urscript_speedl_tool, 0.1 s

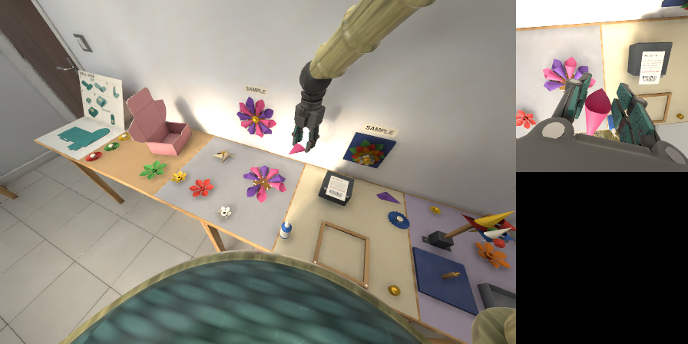R 174 411 518, 6 100 1, 70 -3 -71, 45. Base. Camera 1450, 0 75 67, 100 0 0

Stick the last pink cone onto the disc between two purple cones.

speedl(in_tool([-0.089, -0.087, 0.052, 0.13, -0.15, -1.24]), a=5)
rq_move(156)
set_base([0.000, 0.000, 0.00])
